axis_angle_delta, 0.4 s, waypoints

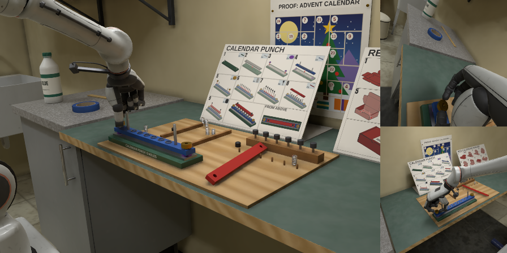R 530 242 917, 2 2 -100, 62 78 3, 15, tips 23 40 154, 27 90 156, 9 62 100, -14 58 88, -31 58 80. Base. Camera -57 -750 1229, 63 72 -28, 74 -67 -5

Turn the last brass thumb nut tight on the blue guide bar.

position: 0.0 0.1 0.0; rotation: 0.17 -0.04 -0.99 0.4; gripper: 0.4; thumb: -1.5 0.8 0.0; index: 1.3 -0.8 0.0; middle: 0.0 0.0 -0.2; ring: 0.0 0.0 0.0; little: 0.0 0.0 0.0
base: 0.0 0.0 0.0
